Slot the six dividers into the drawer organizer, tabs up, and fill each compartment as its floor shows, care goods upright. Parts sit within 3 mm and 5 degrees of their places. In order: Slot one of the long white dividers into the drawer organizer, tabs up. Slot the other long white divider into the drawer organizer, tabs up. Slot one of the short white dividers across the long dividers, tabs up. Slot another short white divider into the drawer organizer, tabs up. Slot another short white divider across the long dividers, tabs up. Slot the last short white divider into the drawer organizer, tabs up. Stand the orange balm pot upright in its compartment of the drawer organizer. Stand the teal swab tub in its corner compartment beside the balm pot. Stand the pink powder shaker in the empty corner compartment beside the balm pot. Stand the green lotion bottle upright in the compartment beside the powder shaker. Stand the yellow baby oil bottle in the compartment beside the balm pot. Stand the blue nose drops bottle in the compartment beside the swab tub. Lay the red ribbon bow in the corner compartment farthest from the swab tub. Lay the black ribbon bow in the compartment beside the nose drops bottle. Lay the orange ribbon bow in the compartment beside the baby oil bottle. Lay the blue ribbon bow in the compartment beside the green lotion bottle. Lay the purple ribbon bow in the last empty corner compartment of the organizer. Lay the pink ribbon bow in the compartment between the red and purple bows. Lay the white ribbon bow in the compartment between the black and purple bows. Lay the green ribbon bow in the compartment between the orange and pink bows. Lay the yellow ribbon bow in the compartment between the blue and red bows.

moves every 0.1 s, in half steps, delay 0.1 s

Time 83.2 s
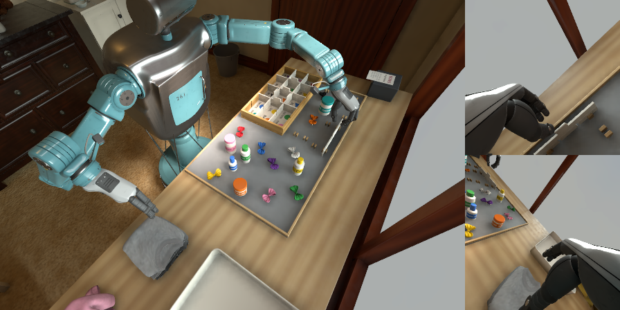C554 R427642314500600500589500455096t515488623i521606624m504606625e360645344 L593664402500600500419500559016t515469625i521438625m504438625e544619483

hold
hold
L500518500
L499540498
L499558498
L499560498500502500500
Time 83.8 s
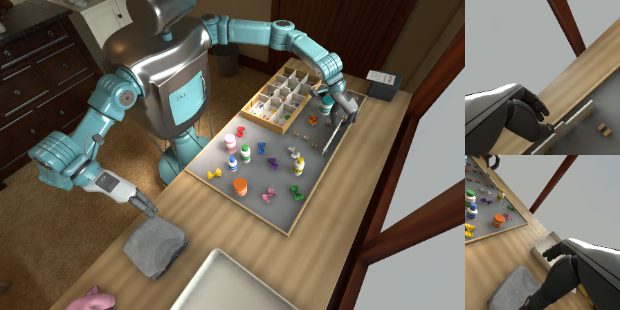C554 R427642314500600500589500455096t515488623i521606624m504606625e360645344 L593669402500600500419500559016t515469625i521438625m504438625e544623483

L500552500
L500534500
L499516498
hold
L500502500
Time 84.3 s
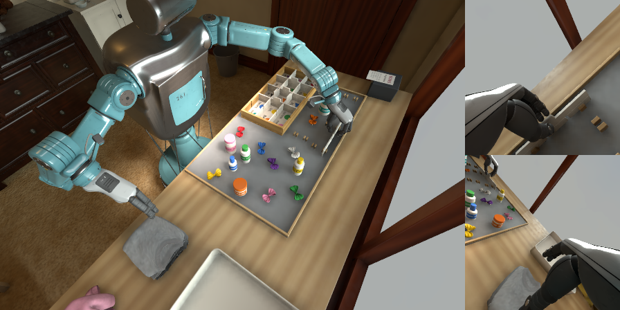C554 R427642314500600500589500455096t515488623i521606624m504606625e360645344 L593679401500600500420500560016t515469625i521438625m504438625e544627483

Le502492504
hold
hold
L500498500
hold
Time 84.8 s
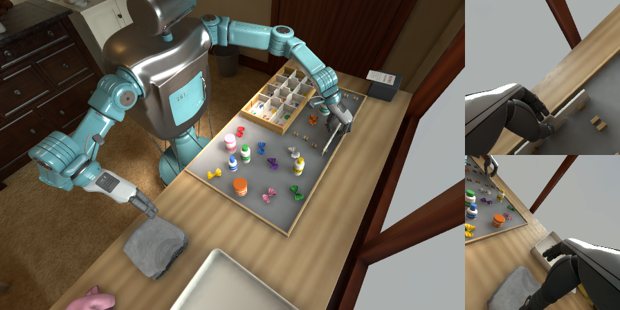C554 R427642314500600500589500455096t515488623i521606624m504606625e360645344 L593679402500600500420500560016t515469625i521438625m504438625e544626483

Lt500496500i500503500m500503500
Lt500494500i500505500m500505500
Lt500494500i500505500m500505500
Lt500494500i500506500m500506500
Lt500495500i500506500m500506500
Lt500494500i500506500m500506500
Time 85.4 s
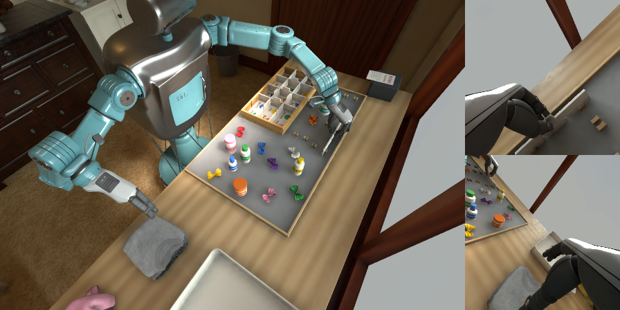C554 R427642314500600500589500455096t515488623i521606624m504606625e360645344 L593679402500600500420500560003t515462625i521444626m504444626e544626483

Lt500495498i500503499m500501499
Lt501489495i499505497m501502497
Lt502483493i499509496m501504497
Lt502483493i499510495m501505497
L500496500m500506497
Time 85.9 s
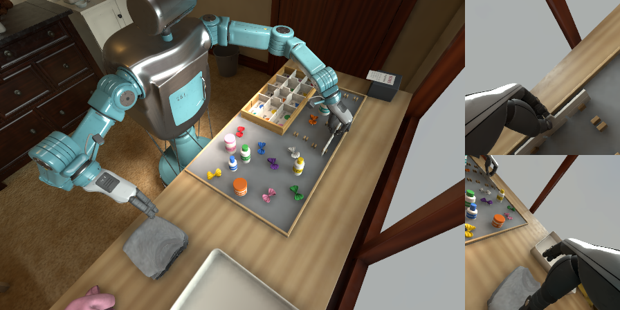C554 R427642314500600500589500455096t515488623i521606624m504606625e360645344 L593679402500600500420499560000t515460624i521445626m504445625e544626483

L500480500
L496460502500502500500i499510496
L475444516500518500500
L450442534499536498500
L427454551499554498500
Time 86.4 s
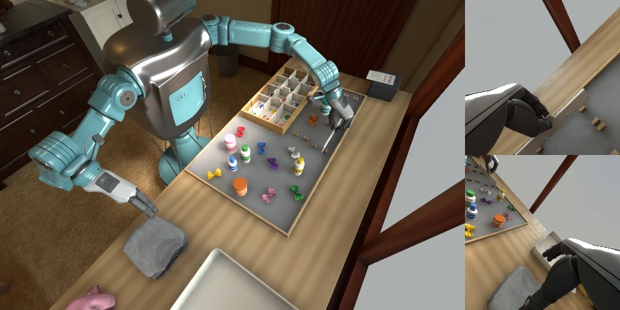C554 R427642314500600500589500455096t515488623i521606624m504606625e360645344 L589670403500600500425500566000t515460624i521445625m504445625e546622491

L411472562499566498500
L402482566499572498500e495496605
L398486568499574498500e489494597
L398486568499576498500
L400488567499576498500
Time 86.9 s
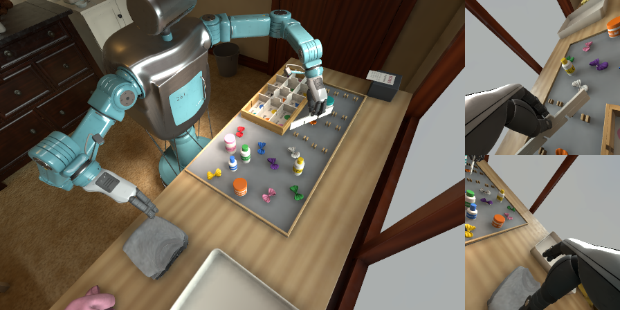C554 R427642314500600500589500455096t515488623i521606624m504606625e360645344 L566663420503600498476503597000t515460624i521445625m504445625e544621517

L400490567498574501500t501485495
L400492567498574501500
L402496566498574501500
L409502563498570501500
L430510547498552501500
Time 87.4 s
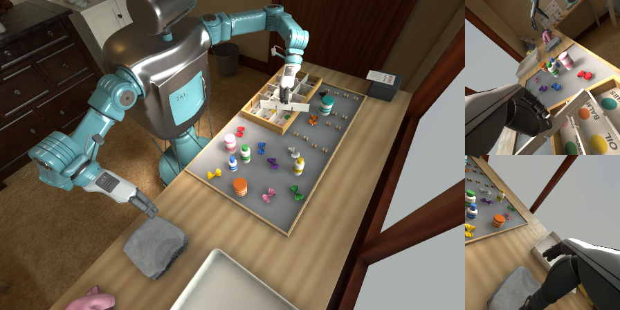C554 R427642314500600500589500455096t515488623i521606624m504606625e360645344 L540661437503600494540504591000t515460624i521445625m504445625e539623531

L454516529498534501500e492500515
L478512514
L494506506501506502500
hold
hold
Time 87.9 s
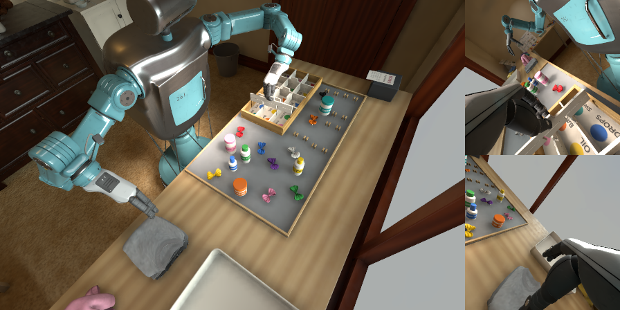C554 R427642314500600500589500455096t515488623i521606624m504606625e360645344 L532664442501600493559505580000t515460624i521445625m504445625e538623533

hold
L500502500502502499500
L497504499503504496500
L497506499503504496500
L498506501503504496500
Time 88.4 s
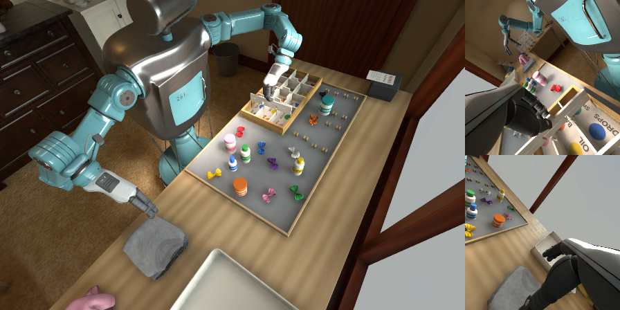C554 R427642314500600500589500455096t515488623i521606624m504606625e360645344 L531665442502600494561503579000t515460624i521445625m504445625e538623532

hold
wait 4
L499502498
L501504497
L501508497
L500510500
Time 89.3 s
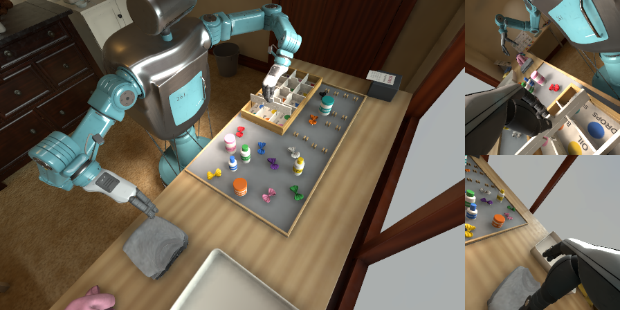C554 R427642314500600500589500455096t515488623i521606624m504606625e360645344 L532666442503600495562502579000t515460624i521445625m504445625e539624532

L498508501
L498506501
L498506501
L498506501
L500506500504500503500
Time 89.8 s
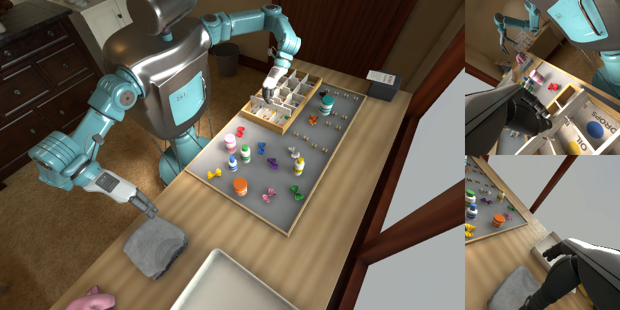C554 R427642314500600500589500455096t515488623i521606624m504606625e360645344 L531668442503600495562502579000t515460624i521445625m504445625e538624532

L502508499505500504500
L504510498503500505500
L504510498503500505500
L504508498
hold
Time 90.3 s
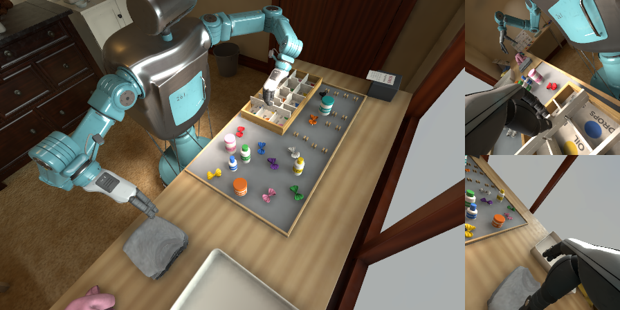C554 R427642314500600500589500455096t515488623i521606624m504606625e360645344 L532670442499600498562502579000t515460624i521445625m504445625e539625530

L500502500
hold
hold
hold
L500506500
L500512500
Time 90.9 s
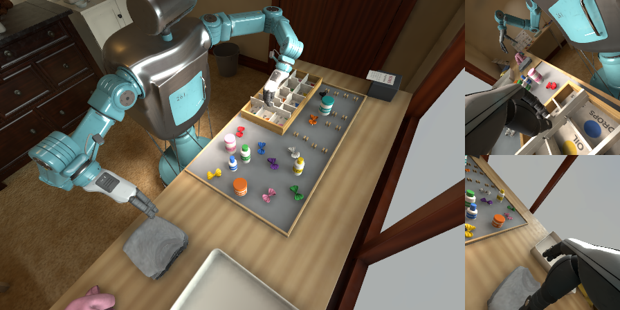C554 R427642314500600500589500455096t515488623i521606624m504606625e360645344 L532671442499600498562502579000t515460624i521445625m504445625e539625530

L500518500
L499520498
L500522500
L500520500
L500516500
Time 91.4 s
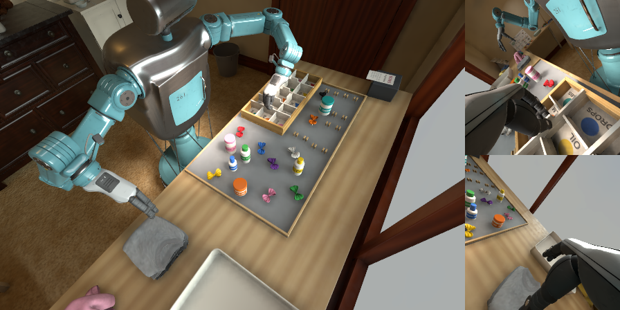C554 R427642314500600500589500455096t515488623i521606624m504606625e360645344 L532676442499600498562502579000t515460624i521445625m504445625e539627530

L500512500
L500508500
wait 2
Lt501492497i500505498m500503499
L500502500t499500500i500500501m500500501
L500500500t500501500i500499500m500499500
Lt500501500i500498500m500498500
L500500500t500502500i500498499m500498499
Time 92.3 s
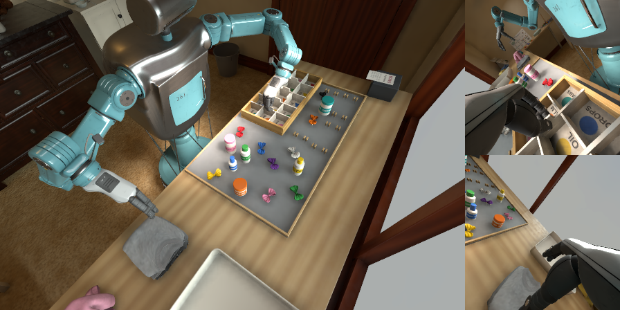C554 R427642314500600500589500455096t515488623i521606624m504606625e360645344 L532677442499600498562502579003t515462625i521444626m504444626e539628530

L500496500t500502500i500497500m500497500
L500480500t500507500i500494500m500495500
L500462500t500506500i500496500m500495500
L500436500t500504500i500497500
L500420500e504468495
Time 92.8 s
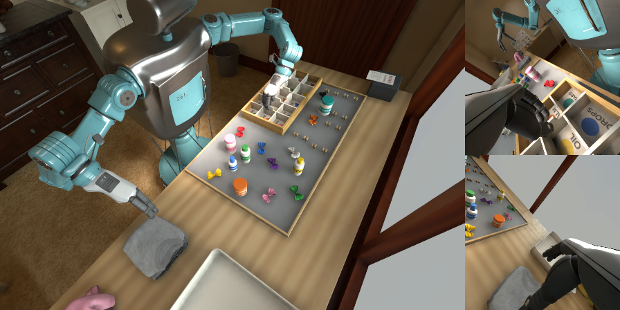C554 R427642314500600500589500455096t515488623i521606624m504606625e360645344 L532672442499600498562502579015t515468625i521438625m504439625e539626530

L500428500
L500450500
L502474499
hold
hold
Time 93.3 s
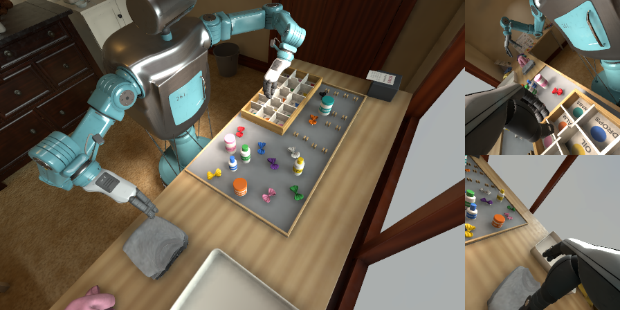C554 R427642314500600500589500455096t515488623i521606624m504606625e360645344 L532658442499600498562502579016t515469625i521438625m504438625e540621529

hold
hold
hold
B499498500
B493488501
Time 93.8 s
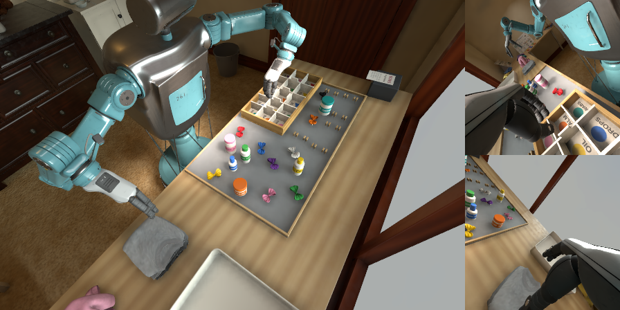C554 R427642314500600500589500455096t515488623i521606624m504606625e360645344 L532658442499600498562502579016t515469625i521438625m504438625e540621529

L497500499 B485474502
B478464502
B476461501
B479466501
B487479501
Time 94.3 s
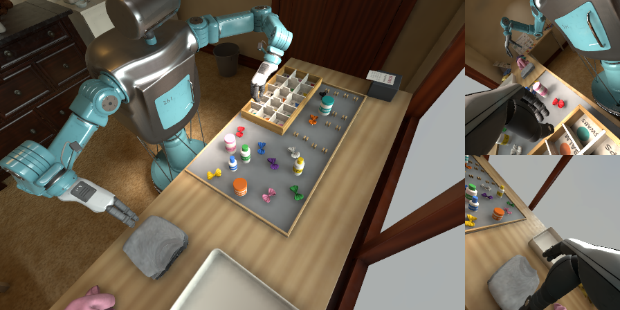C554 R410642307500600500590500456096t515488623i521606624m504606625e342645336 L515658435499600498561502579016t515469625i521438625m504438625e521621522

hold
hold
hold
hold
hold
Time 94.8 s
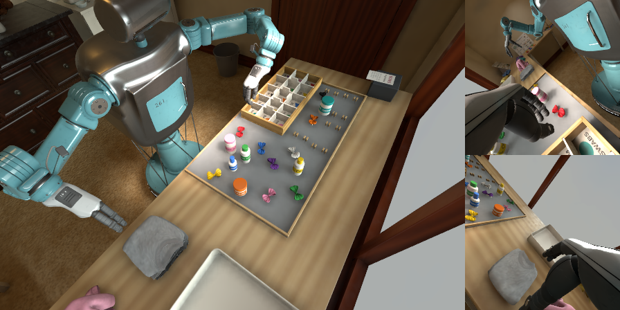C554 R407642306500600500590500456096t515488623i521606624m504606625e340645335 L511658434499600498561502579016t515469625i521438625m504438625e519621521

hold
L498490488500496500500t500501500i500499500m500499500
L494482472500490500500t500507500i500494500m500494500
L490484442500480500500t500512500i500488500m500488500
L486492414500470500500t500516500i500484500m500484500
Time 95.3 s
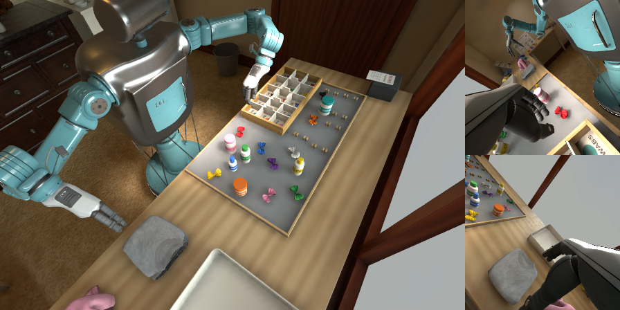C554 R407642306500600500590500456096t515488623i521606624m504606625e340645335 L511656430499600498557502582023t515472625i521434625m504434625e521621517

L482498394500462500500t500516500i500484500m500484500
L480504386500460500500i500490500e520488410
L479510384500458500500
L479512384500458500500
L481514383499458498500
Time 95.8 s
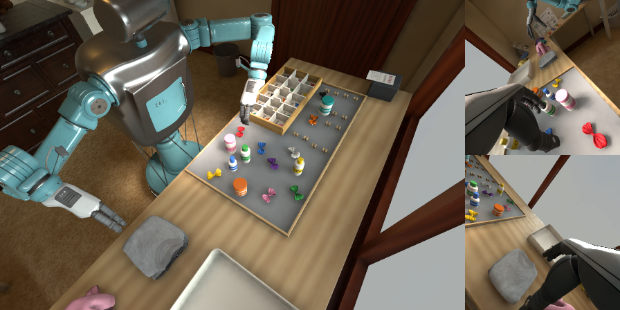C554 R407642306500600500590500456096t515488623i521606624m504606625e340645335 L506657402499600499526501597058t515490625i521417626m504416625e525619492

L481514383499458498500
L482514385500458500500
L482514385500458500500e472492383
L481518383499458498500e461492385
L480518386499460498500
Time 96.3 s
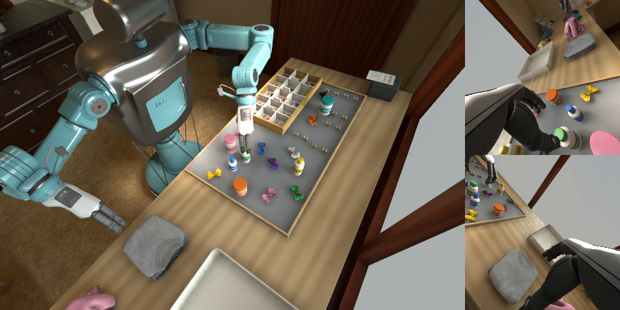C554 R407642306500600500590500456096t515488623i521606624m504606625e340645335 L501660372499600500489500599059t515490625i521417626m504416625e520617462

L482520394499462498500
L484524406499466498500
L490524430499474498500
L495522457500484500500
L499514480500492500500
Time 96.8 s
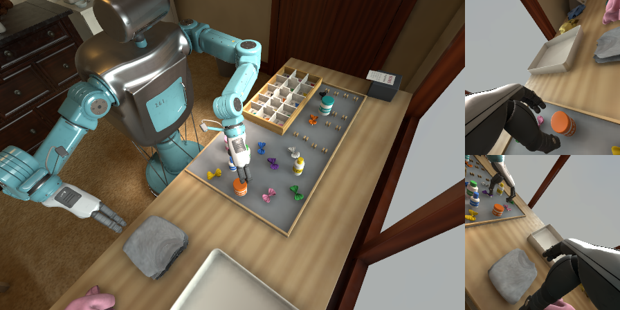C554 R407642306500600500590500456096t515488623i521606624m504606625e340645335 L496665348500600500461500592059t515490625i521417626m504416625e506619441

L499508494
hold
hold
hold
hold
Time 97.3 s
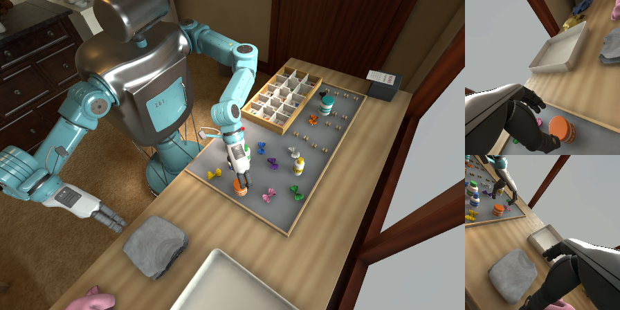C554 R407642306500600500590500456096t515488623i521606624m504606625e340645335 L496667347500600500459500591059t515490625i521417626m504416625e505619440

L500514500
L500532500
L500544500e499518503
L500546500e498518501
L500538500
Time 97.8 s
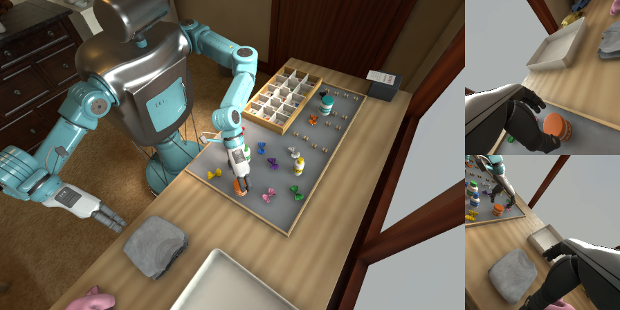C554 R407642306500600500590500456096t515488623i521606624m504606625e340645335 L496675347500600500459500591059t515490625i521417626m504416625e505623440

L500530500
L500516500
hold
L500500500
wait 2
Lt500494500i500505500m500505500
hold
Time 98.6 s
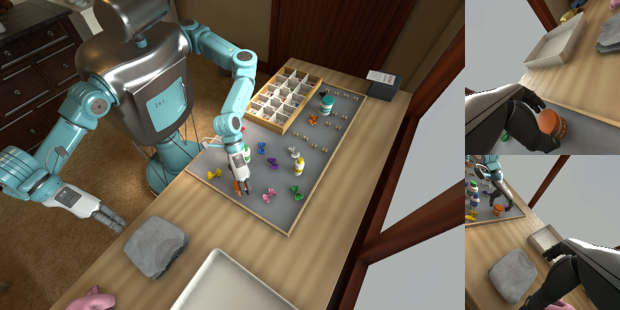C554 R407642306500600500590500456096t515488623i521606624m504606625e340645335 L496679347500600500459500591057t515489625i521418626m504417625e505625440

Li500505500m500505500
Lt500496500i500505500m500505500
Lt500496500i500505500m500505500
Lt500496500i500506500m500505500
Lt500501500i500500499m500505500
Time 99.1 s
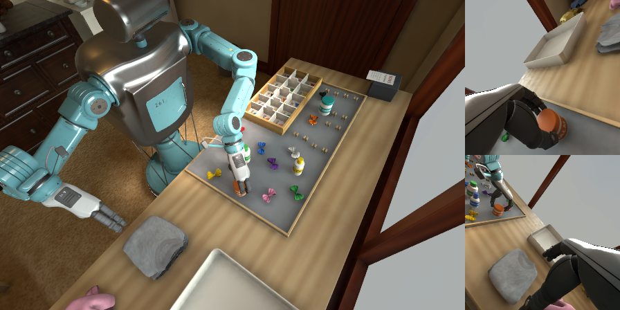C554 R407642306500600500590500456096t515488623i521606624m504606625e340645335 L496679347500600500459500591044t515484625i521425626m504425625e505625440

Lt501497499i500502499m501500500
Lt501491498i500505499m500501499
Lt501485498i500508499m500502499
L500490500t501486498i500509499m500504499
L500474500i499510499
L501446502m500505499
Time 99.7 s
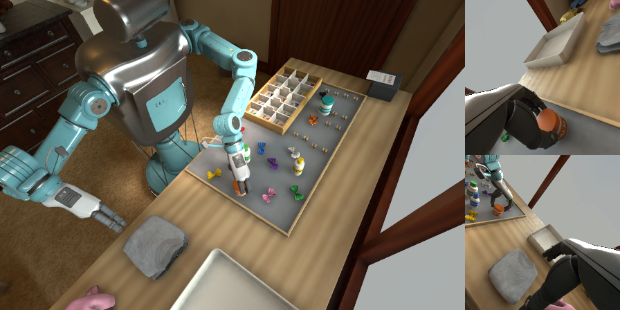C554 R407642306500600500590500456096t515488623i521606624m504606625e340645335 L496678347500600500459500591042t515482624i522425625m504425625e505624440

L500418504t500487498
L508412523e520450521
L518426556e541456551
L532448585e555470577
L537464600e558482592
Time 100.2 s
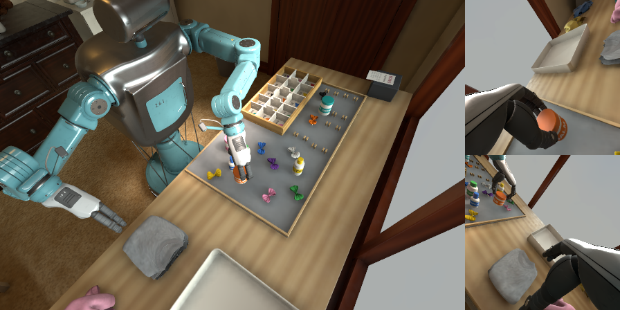C554 R407642306500600500590500456096t515488623i521606624m504606625e340645335 L499659354500600500459500591042t515483624i521425626m503425625e513614449

L537478605e552490599
L536488606e544496601
L537490607e536498606
L537494607e529502609
L538496606e521502611
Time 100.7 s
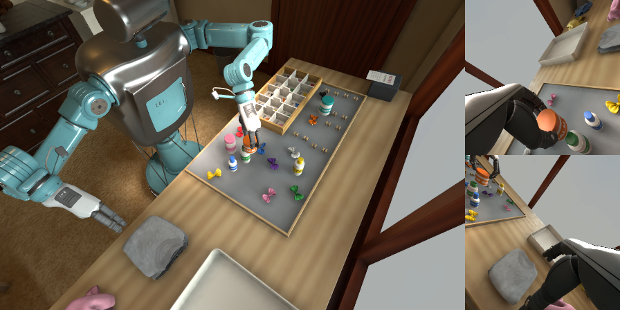C554 R407642306500600500590500456096t515488623i521606624m504606625e340645335 L509654382500600500459501591042t515483624i521425626m503425625e524613477

L538498606e513504613
L537496609e503504616
L537498609e493502615
L537502607
L537508605
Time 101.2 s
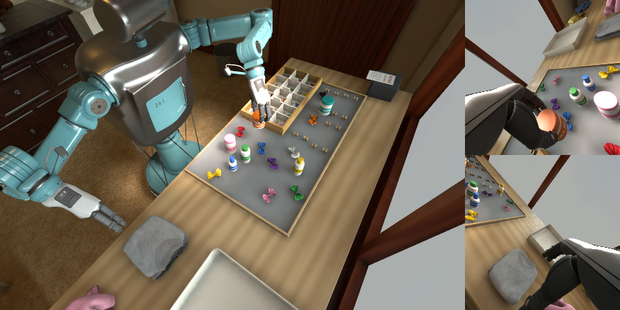C554 R407642306500600500590500456096t515488623i521606624m504606625e340645335 L518653410500600500459500591042t515483624i521425626m503425625e524614507

L535516601
L534528595
L525534573
L515536542
L507528517
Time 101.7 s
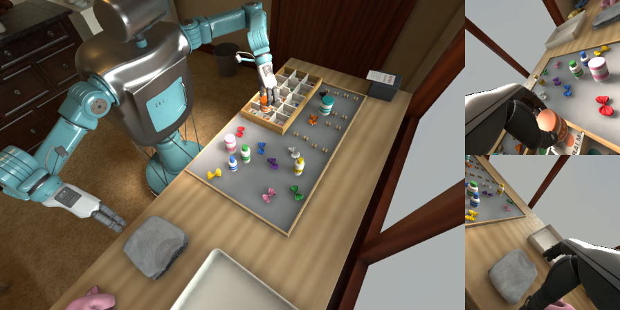C554 R407642306500600500590500456096t515488623i521606624m504606625e340645335 L526659433500600500459500591042t515483624i521425626m503426625e515618529

L503516505
hold
hold
hold
hold
L500520500
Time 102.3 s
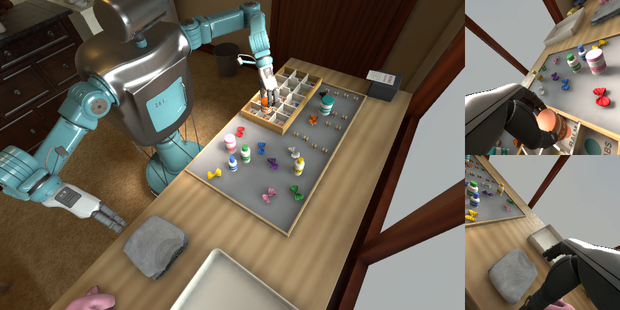C554 R407642306500600500590500456096t515488623i521606624m504606625e340645335 L527662434500600500459500591042t515483624i521425626m503425625e515618529

L502542499
L502558499
L502558499
L500546500
L498530501
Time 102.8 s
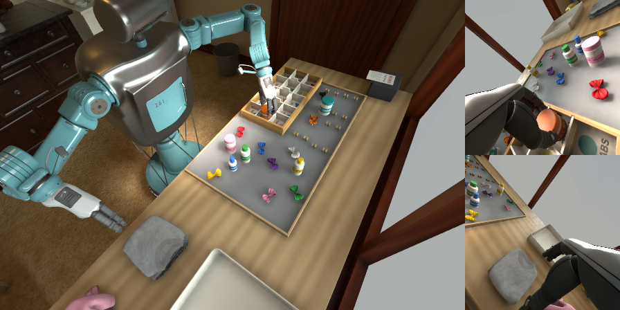C554 R407642306500600500590500456096t515488623i521606624m504606625e340645335 L527675434500600500459500591042t515483624i521425626m503425625e515622529

L498516501
hold
L500500500
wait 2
L500502500t500493499i500505499m500502499
Lt499500500i500501500m500501500
Lt500501500i500499500m500499500
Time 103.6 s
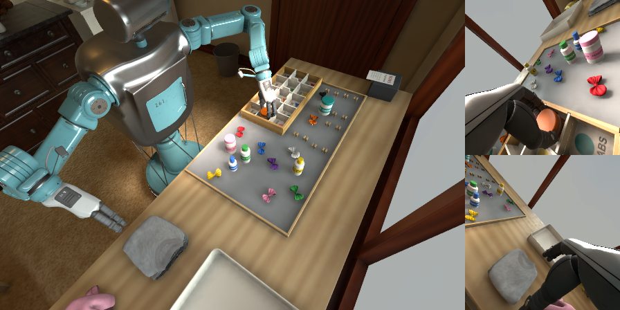C554 R407642306500600500590500456096t515488623i521606624m504606625e340645335 L527677434500600500459500591043t514483624i521425626m503425625e515623529

L500500500t500501500i500498500m500498500
Lt501501500i500497500m500497500
L500498500t501502500i500497500m500497500
L500480500t501505500i500494500m500494500e501486502
L507462501t500503500i500496500
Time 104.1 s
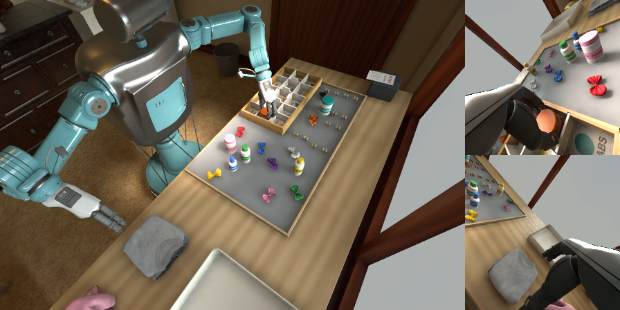C554 R407642306500600500590500456096t515488623i521606624m504606625e340645335 L527677434500600500459500591049t515486624i521421626m503422625e515622529

L543454504500496500500m501497500
L583456512500490500500
L612464515500488500500
L624472516500486500500
L629478518500486500500
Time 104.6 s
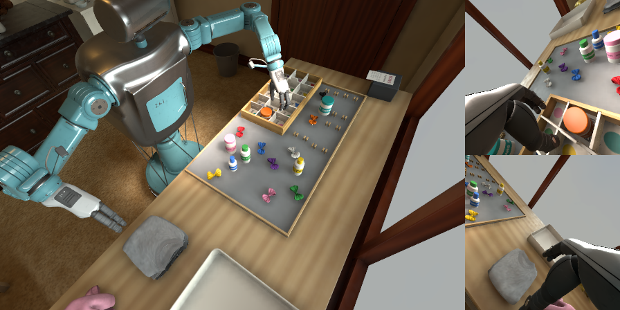C554 R407642306500600500590500456096t515488623i521606624m504606625e340645335 L545666437500600500453500588055t515489624i521418626m504418625e516619528

L630480519499486498500
L629482518499486498500
L629484518501484497500e525492444
L625488518501486497500e524490438
L615492516501486497500
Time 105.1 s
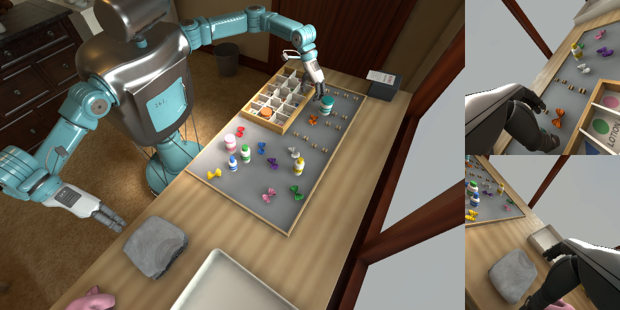C554 R407642306500600500590500456096t515488623i521606624m504606625e340645335 L579661441499600500442500582055t515489624i521418626m504418625e521618515

L588504512501490497500
L557510509502494499500
L528510506502496499500
hold
L502502499
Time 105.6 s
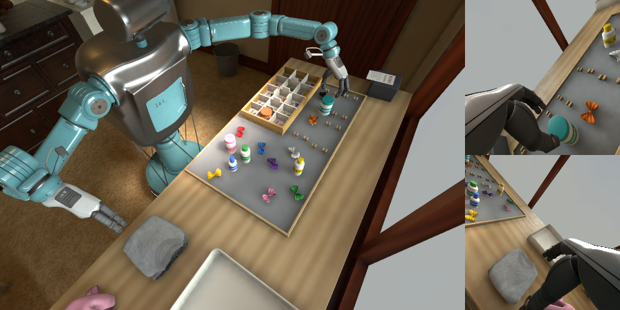C554 R407642306500600500590500456096t515488623i521606624m504606625e340645335 L596662444499600500437499578055t515489624i521418626m504418625e524618505

L500502500499500498500
hold
L500500500
hold
hold
L500516500t500502500i500497500m500497500
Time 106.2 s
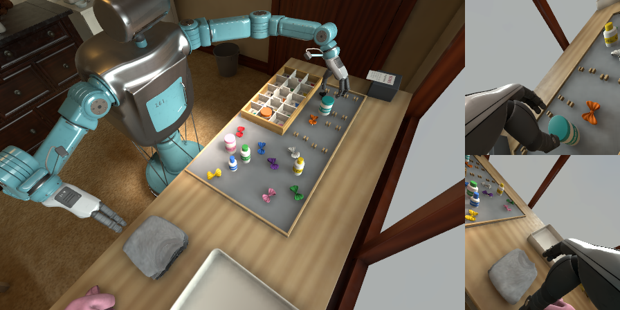C554 R407642306500600500590500456096t515488623i521606624m504606625e340645335 L596662444500600500437500578055t515489624i521418626m504418625e524619505

L500532500
L500544500
L498546501
L498540501
L500528500
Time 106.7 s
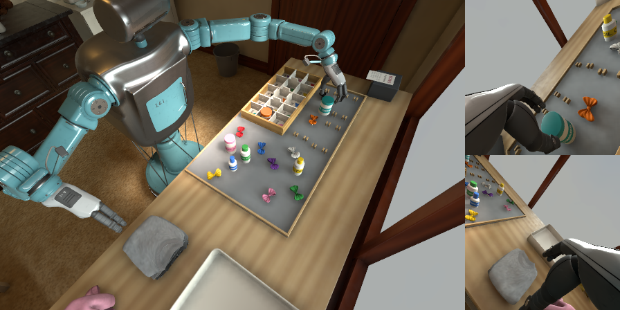C554 R407642306500600500590500456096t515488623i521606624m504606625e340645335 L596672444500600500437500578060t515490624i521415626m504415625e524623505

L501514497
L500506500
hold
hold
hold
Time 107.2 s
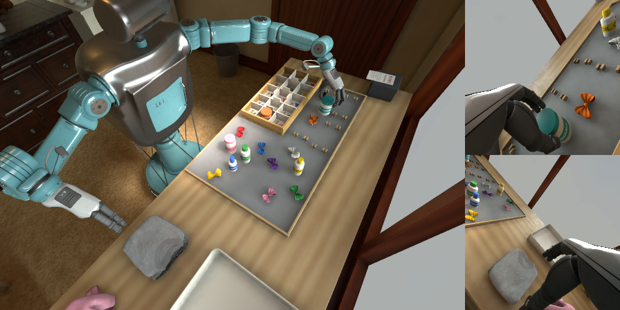C554 R407642306500600500590500456096t515488623i521606624m504606625e340645335 L596674444500600500437500578060t515490624i521415626m504415625e524624505

Lt500494500i500504500m500505500
hold
Li500504500m500505500
Lt500496500i500505500m500505500
Lt500496500i500505500m500505500
Li500505500m500505500
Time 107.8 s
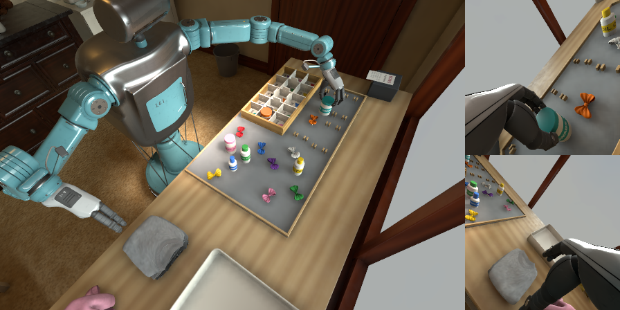C554 R407642306500600500590500456096t515488623i521606624m504606625e340645335 L596674444500600500437500578047t515484624i521422626m504423625e524624505

Lt500499500i500502500m499500500
Lt501493499i500504499m500501499
Lt501488498i500507499m500502499
Lt501486498i500508499m501504499
L500490500t501486498i500509499m500505499
L500472500i499510498
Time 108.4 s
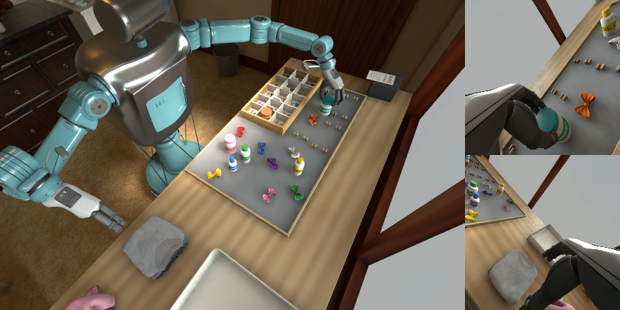C554 R407642306500600500590500456096t515488623i521606624m504606625e340645335 L596674444500600500437500578044t515483624i521423626m504423625e524624505

L484452499500506500500t500487498
L459440499500516500500
L428446502500526500500e487474557
L403462501500534500500
L388476503501540502500
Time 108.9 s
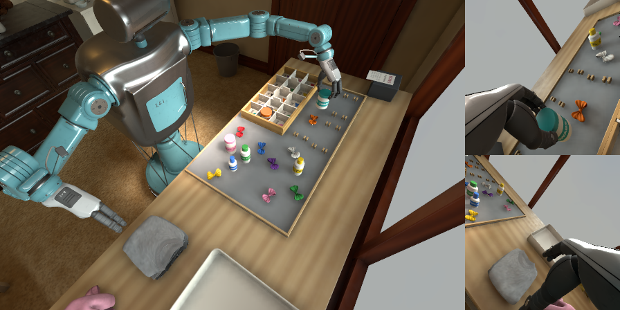C554 R407642306500600500590500456096t515488623i521606624m504606625e340645335 L585662444501600500448500585044t515483624i521424625m504424625e521619516

L383482501501544502500
L383486501499544503500
L383488501499542503500
L383488501499542503500
L383490501501544502500
